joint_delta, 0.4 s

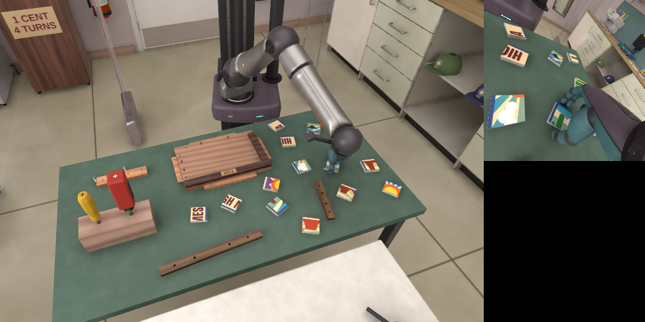R joints -31 48 -2 64 -151 -94 44, 460 314 865, 0 0 -100, -94 34 0, 58, tips 15 10 124, 24 83 126, 6 83 125, -10 40 66, -21 39 60. Torso joints 557. Base. Camera 1212 -4 1675, -69 1 -73, 2 100 0

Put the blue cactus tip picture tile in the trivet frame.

R491502483501510498493498t500503500i500495500m500495500r500500500l501500499
